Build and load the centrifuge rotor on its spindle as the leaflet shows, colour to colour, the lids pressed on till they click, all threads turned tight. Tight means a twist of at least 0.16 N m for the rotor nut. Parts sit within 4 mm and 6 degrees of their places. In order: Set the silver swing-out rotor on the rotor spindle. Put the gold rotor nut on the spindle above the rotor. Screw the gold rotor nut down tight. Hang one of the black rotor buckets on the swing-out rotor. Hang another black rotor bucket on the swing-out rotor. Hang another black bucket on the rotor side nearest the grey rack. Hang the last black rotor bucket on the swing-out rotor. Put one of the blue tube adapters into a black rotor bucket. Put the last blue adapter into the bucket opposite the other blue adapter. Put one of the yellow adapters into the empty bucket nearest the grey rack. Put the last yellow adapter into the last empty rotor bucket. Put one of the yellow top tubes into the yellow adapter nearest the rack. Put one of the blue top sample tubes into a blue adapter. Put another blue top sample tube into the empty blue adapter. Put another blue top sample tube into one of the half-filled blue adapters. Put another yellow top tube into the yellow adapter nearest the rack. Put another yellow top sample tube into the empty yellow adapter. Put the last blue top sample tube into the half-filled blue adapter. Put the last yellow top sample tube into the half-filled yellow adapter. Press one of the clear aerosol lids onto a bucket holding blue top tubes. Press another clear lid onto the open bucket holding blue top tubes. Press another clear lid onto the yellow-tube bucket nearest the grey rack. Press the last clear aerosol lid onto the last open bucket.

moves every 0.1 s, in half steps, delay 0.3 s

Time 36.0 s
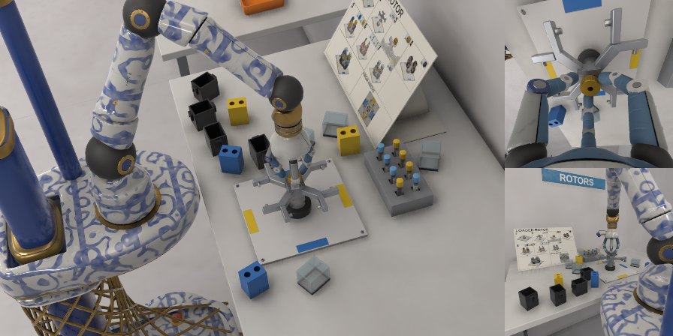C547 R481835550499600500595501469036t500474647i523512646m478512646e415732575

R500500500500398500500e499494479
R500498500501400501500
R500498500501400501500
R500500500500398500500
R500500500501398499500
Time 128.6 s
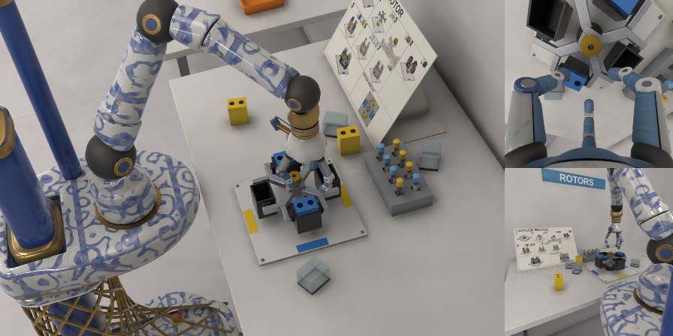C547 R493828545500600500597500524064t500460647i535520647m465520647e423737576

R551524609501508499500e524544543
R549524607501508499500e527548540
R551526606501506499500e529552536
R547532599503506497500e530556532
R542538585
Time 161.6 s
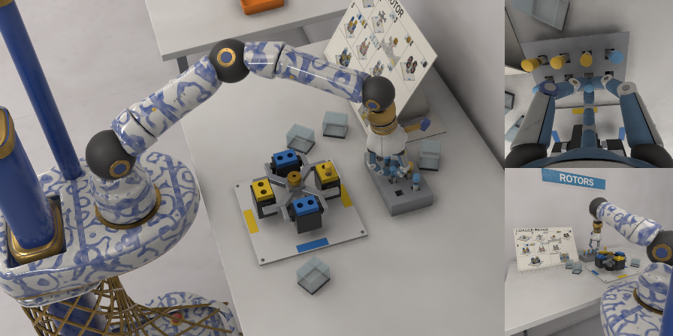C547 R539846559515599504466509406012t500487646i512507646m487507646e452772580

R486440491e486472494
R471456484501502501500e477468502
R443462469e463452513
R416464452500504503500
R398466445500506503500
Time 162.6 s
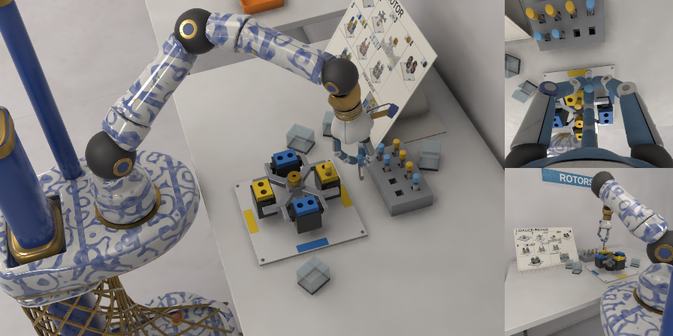C547 R513820544514599504462509408011t500487646i512507646m488507646e432746581

R436494461
R461506476500502506500
R485508490
R497504497
hold
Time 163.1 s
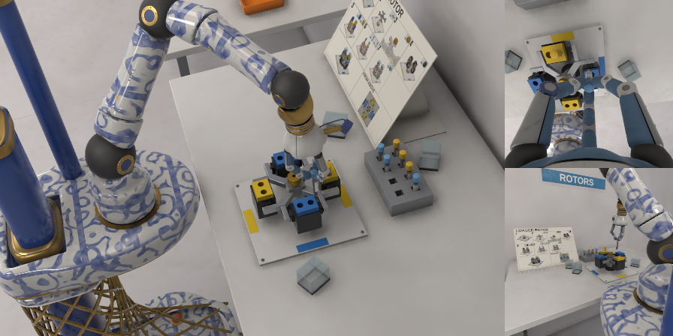C547 R492815532513599503459508409011t500487646i512507646m488507646e421737579

hold
hold
R500502500499500499500
R500506503496500498500
R500508503496500498500
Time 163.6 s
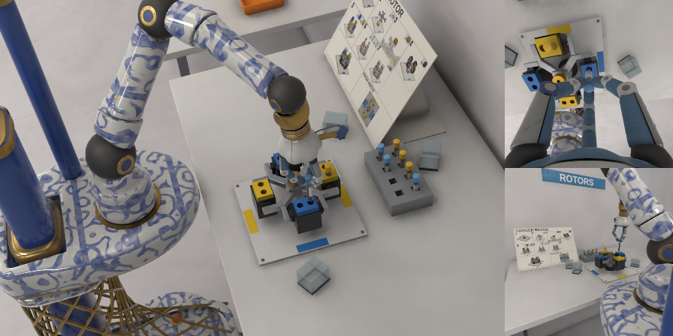C547 R490817531511599503458508409011t500487646i512507646m488507646e421737579

R501510501
R500512500
R500512500
R500510500
R499510499
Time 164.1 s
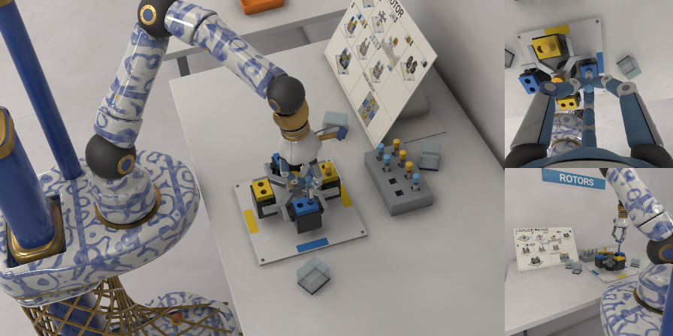C547 R490819531512599501458506409011t500487646i512507646m488507646e421737580

R499512499
R500512500
R500510500
R500510500
R500510500
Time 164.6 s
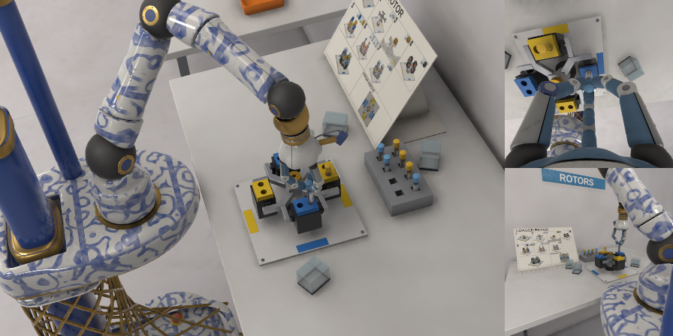C547 R490822531512599501458506409011t500487646i512507646m488507646e421738580

R500510500
R500510500
R500512500
R500512500
R500510500
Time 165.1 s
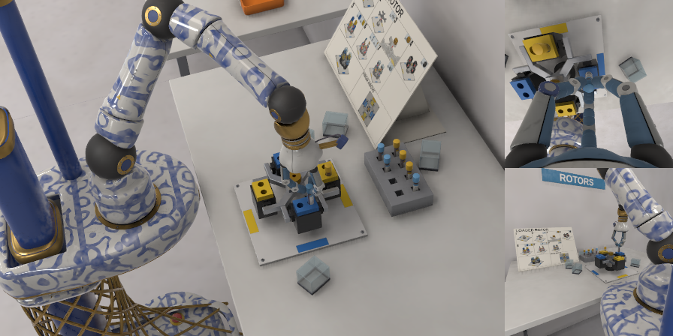C547 R490825531512599501458506409011t500487646i512507646m488507646e422739580

R500510500
R500512500
R500512500
R500510500
R500510500
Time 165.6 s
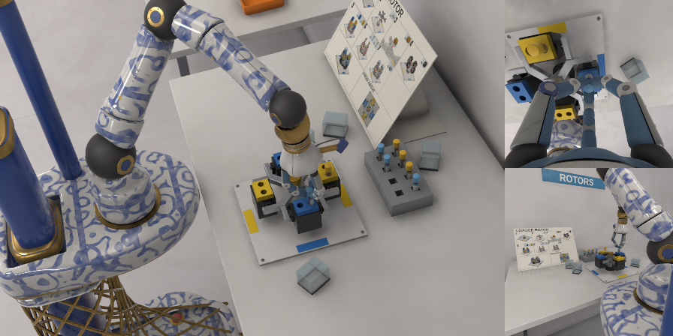C547 R490828531512599501458506409011t500487646i512507646m488507646e424740580

R500510500
R500508500
hold
hold
Rt500505498i492496496m507495496
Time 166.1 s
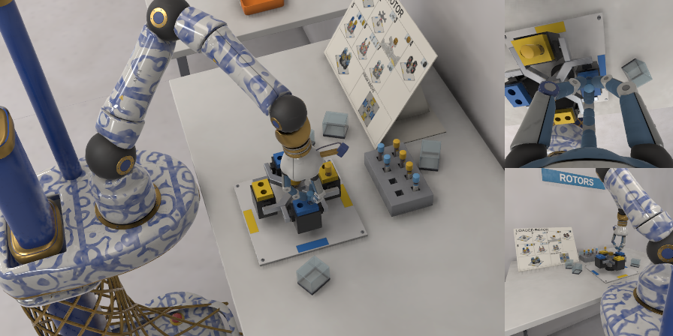C547 R490831531512599501458506409011t500487646i512507646m488507646e425740580

Rt500502499i497499499m502498499
Rt500499500i501500500m499500500
Rt500499500i501501500m499501500
Rt500498500i502501500m498501500
Rt500498500i502501500m498501500
Rt500496500i504502500m496502500
Rt500496500m497502500
Rt500496500i503502500
R500496500e500504506
R497476500500502500500
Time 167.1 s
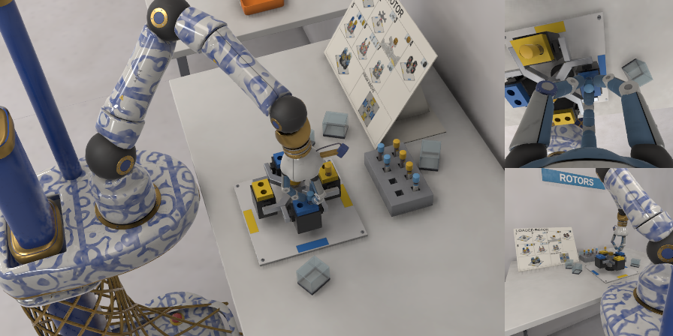C547 R490831531512599501458506409020t500482646i516509646m484509646e425740580

R496458501
R499452501
R508460506
R528478521500498503500
R550496538498496504500
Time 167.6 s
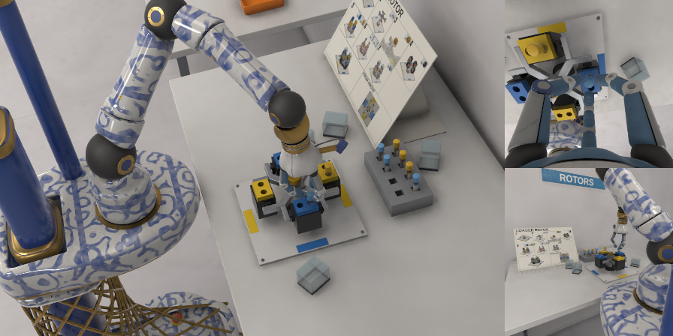C547 R489825531512599501458506410025t500479646i518510646m482510646e422739581

R573512557500496506500
R590520569500496506500
R596526572500496506500e563566517
R596530575500496503500e565570510
R597530576500496503500e565572499
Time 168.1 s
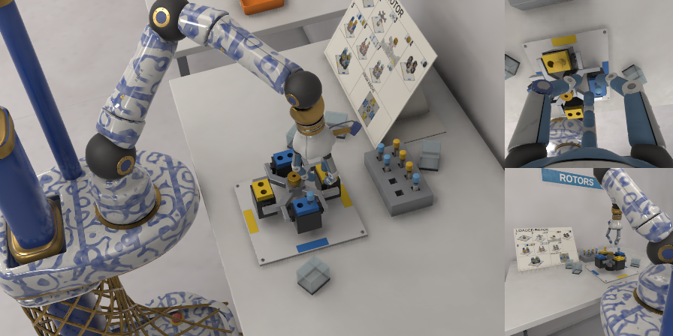C547 R499822539509600501459504409025t500479646i518510646m482510646e427743583

R597530573500496503500e567576486
R592538568500496503500
R578544559501496501500
R551542540503496500500
R528536521
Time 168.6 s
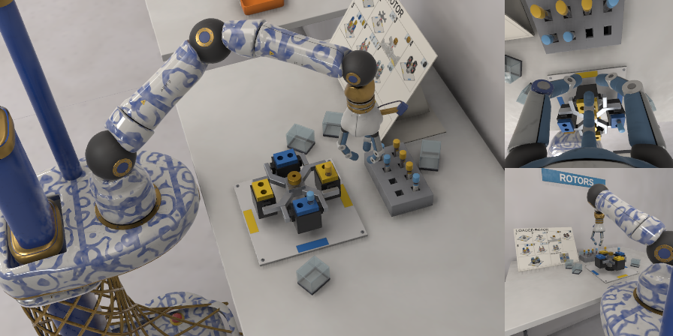C547 R527831561502600499463500407025t500479646i518510646m482510646e449767582

R511522509
R504508502501500499500
hold
hold
hold
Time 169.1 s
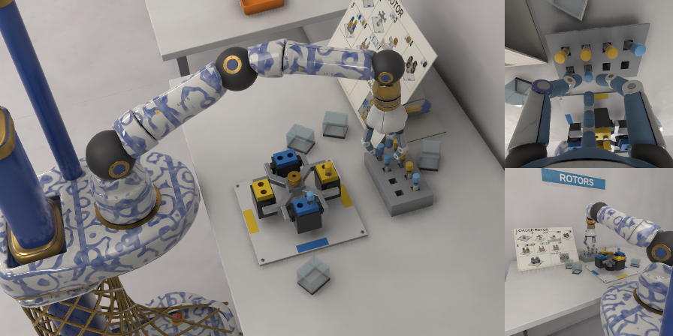C547 R536839568501600500465500406025t500479646i518510646m482510646e455776578

hold
hold
R499512501t500504500i496498500m503498500
R499524501501500499500
R500526503t500504500i496498500m503498500
R500522500t500504500i496497500m503498500
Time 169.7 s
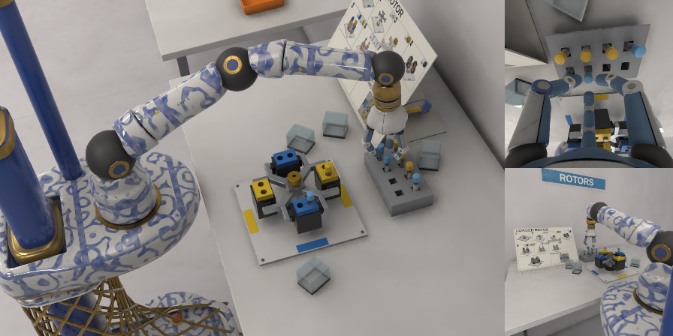C547 R536840568501600500465501406025t500479646i518510646m482510646e455777578

Rt500504500i496497500m503498500
R500504500t500504500m503498500
Rt500501500i498499499m501499500
Rt500503498i494497496m505497497
Rt500507496i490494494m509495494
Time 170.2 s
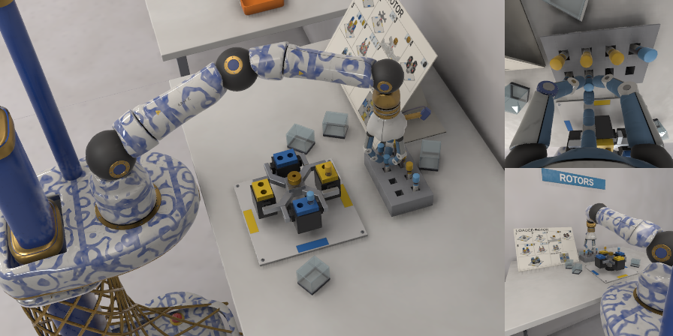C547 R536845569502600501465501406014t500486647i512507647m486508647e455778580

Rt500508496i490494494m510494494
hold
Rm509495496
hold
hold
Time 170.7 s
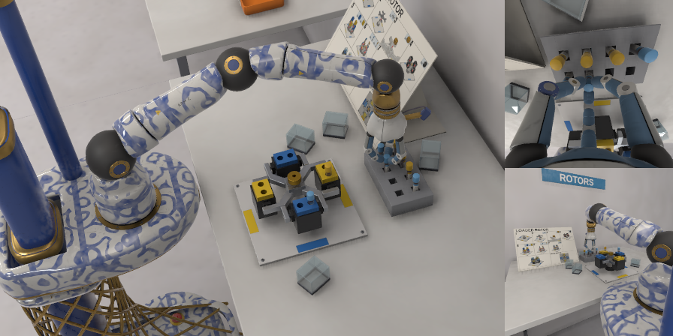C547 R536845569502600501465501406011t500486646i511506646m488507645e455778580

R499476499
R499450499
R500434500
R497434500
R483444500
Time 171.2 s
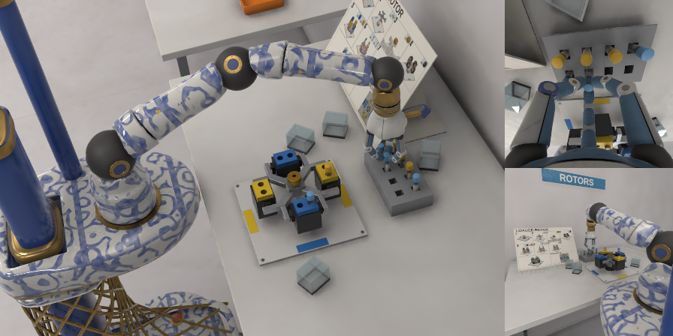C547 R536840568502600501465501406011t500486646i511506646m488507646e454776579

R462456500500498500500e468458530
R429462504499496501500e442440555
R401464503500494503500e418424561
R383466501500494503500
R377466501498494504500
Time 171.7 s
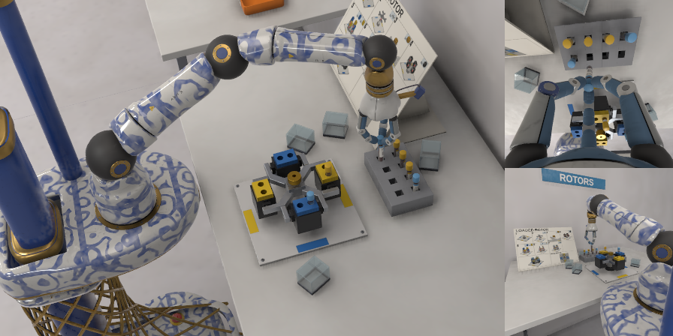C547 R529826569502600501466501406011t500486646i511506646m488507646e447765583

R375468502498494504500
R377470501498492504500e395434517
R384474500498494504500
R398480500498494504500
R428494499
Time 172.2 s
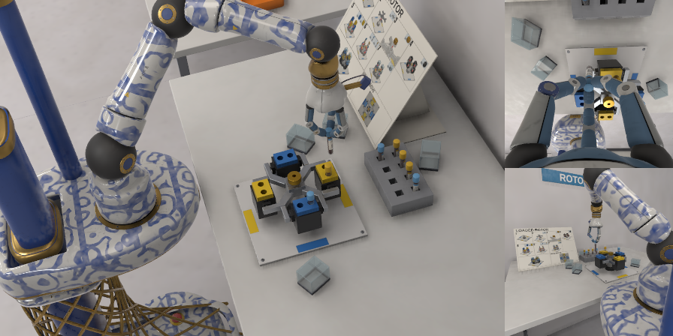C547 R497818569502600501472502404011t500487646i511506646m488507646e419744592

R458506499498498504500
R482508501
hold
hold
R500500500499500501500
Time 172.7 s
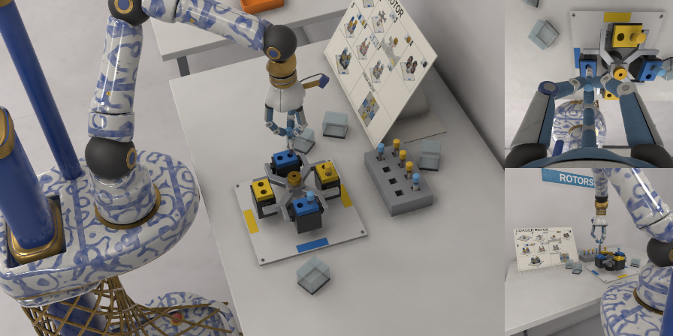C547 R480816569500600501475501403011t500487646i511506646m488507646e404736591

hold
hold
hold
hold
R500504500503500500500
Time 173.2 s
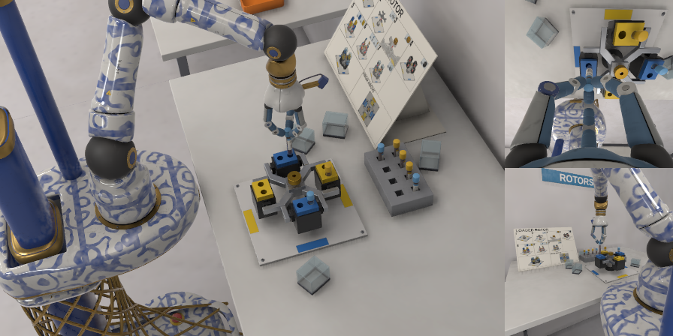C547 R480816569499600500475500403011t500487646i511506646m488507646e404736592

R500508500506500500500
R500510500
R500510500i491496496m509494495
R500510500
R500510500
R500512500
R500512500t500504498i494497497m506496497
